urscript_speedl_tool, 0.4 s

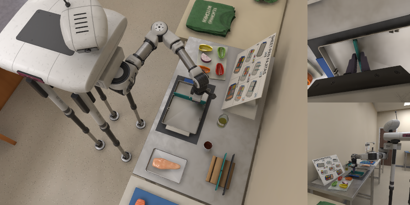R 155 1326 652, 0 100 -1, -36 -1 -93, 12. Base. Camera 1361, -7 90 44, 100 8 0

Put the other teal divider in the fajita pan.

speedl(in_tool([0.002, 0.001, -0.015, 0.00, 0.01, 0.00]), a=5)
rq_move(204)
set_base([0.000, 0.000, 0.000])
